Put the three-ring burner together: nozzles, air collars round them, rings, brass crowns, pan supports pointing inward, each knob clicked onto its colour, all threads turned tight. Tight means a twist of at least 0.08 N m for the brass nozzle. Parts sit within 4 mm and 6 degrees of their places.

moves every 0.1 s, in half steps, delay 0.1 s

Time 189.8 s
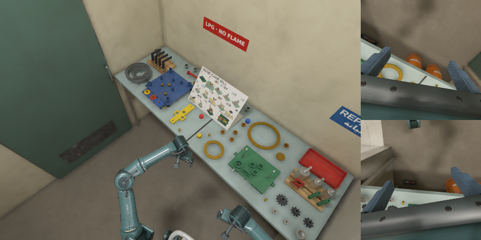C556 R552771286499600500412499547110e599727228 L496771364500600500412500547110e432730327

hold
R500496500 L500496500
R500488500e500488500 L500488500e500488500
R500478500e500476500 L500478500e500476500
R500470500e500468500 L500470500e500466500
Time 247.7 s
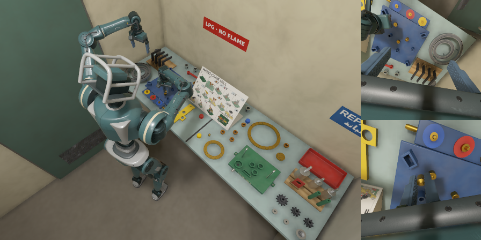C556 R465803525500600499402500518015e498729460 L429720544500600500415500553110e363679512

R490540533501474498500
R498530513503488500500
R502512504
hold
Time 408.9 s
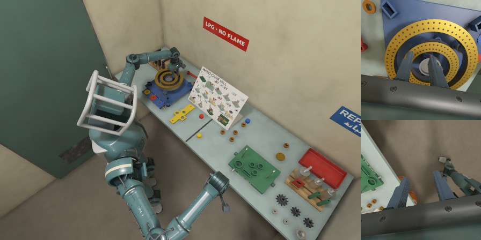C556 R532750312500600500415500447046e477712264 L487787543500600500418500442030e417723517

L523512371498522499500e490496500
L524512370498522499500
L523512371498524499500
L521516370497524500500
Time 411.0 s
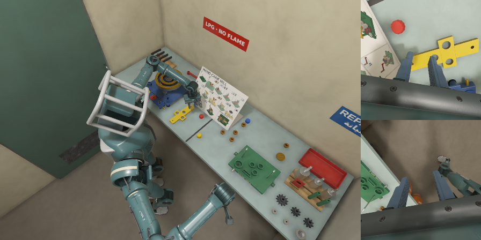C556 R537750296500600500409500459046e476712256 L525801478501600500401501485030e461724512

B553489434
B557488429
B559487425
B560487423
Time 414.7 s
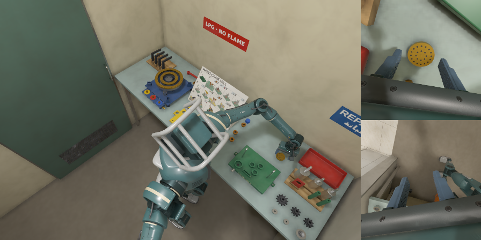C556 R532750219500600500403500522046e459712224 L663822392500600499413500549072e606734428

L499522502e506506489
L500506500e505498494
hold
hold
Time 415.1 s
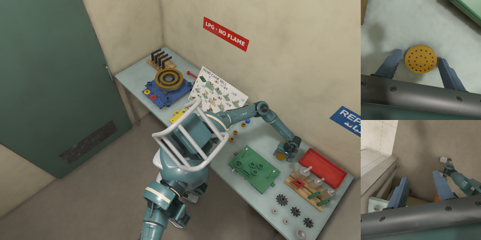C556 R532750219500600500403500522046e459713224 L663826392500600500413500549072e607735427

L500500500500500500481
hold
hold
hold
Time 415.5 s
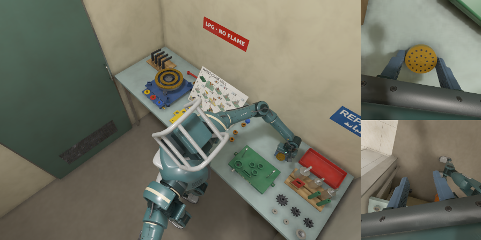C556 R532750219500600500403500522046e459713224 L663826392500600500413500549057e607735427

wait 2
L500494500500500500495
L497468498
L490438493500502500500
L471416475500508500500
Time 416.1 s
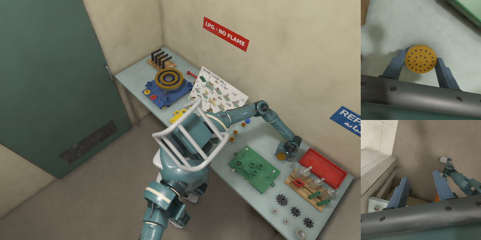C556 R532750219500600500403500522046e460713224 L662822392500600500413500550057e606732430

L450408457500512500500
L434412445500516500500
L425418440499518502500
L422420438500518503500
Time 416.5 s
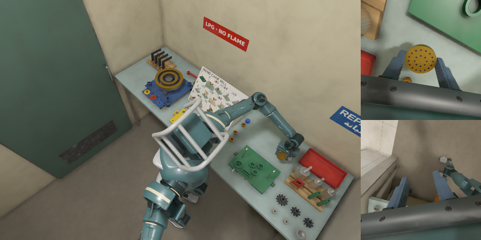C556 R532750219500600500403500522046e460713224 L650802382501600500419501558057e602725437

L423420439502518501500e498474503
L426424441502518501500e501468496
L431430442499518502500
L442444454500516503500
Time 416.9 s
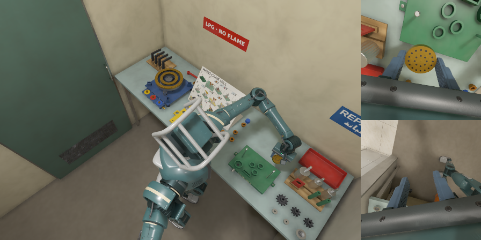C556 R532750219500600500403500522046e459713224 L634785370501600501428500569057e602719437

L455454463500512503500
L475476481
hold
hold
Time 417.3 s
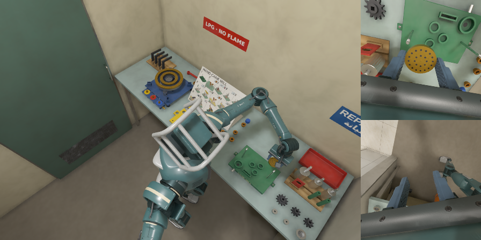C556 R532750218500600500403500522046e459712224 L625777364500600501433499574057e602717435

hold
hold
B499500501
B494502505
B485505514
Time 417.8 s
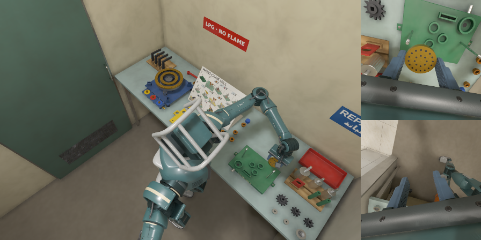C556 R532750219500600500402500522046e460712224 L625777364499600501433499574057e601717436

L499498502 B474508524
L498498503498500499500 B464510533
B455512541
B448514548
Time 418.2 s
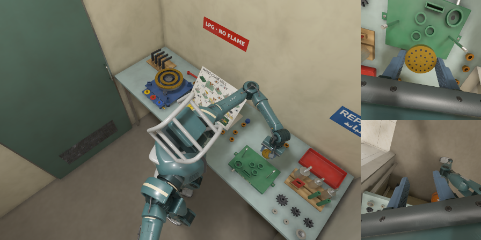C556 R535750232500600500401500514046e462712233 L615778384499600501427499568057e582717457

B443516553
B440516556
B438516558
B438516558
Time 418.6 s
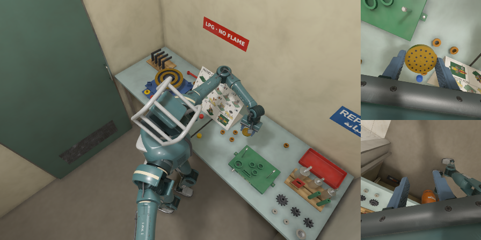C556 R535750260500600500400500497046e464712249 L589778424499600500416500555057e544717490

B440516556
B444515553
B449514547
B456512541
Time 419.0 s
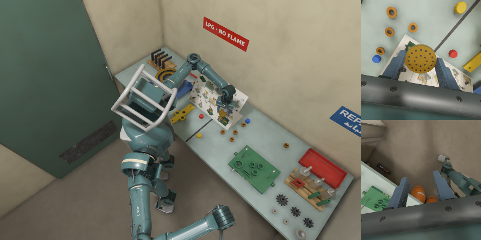C556 R531750287500600500402500480046e463712264 L557777458500600500408500540057e502717515

B465510533
B475507523
B486504514
B496502506
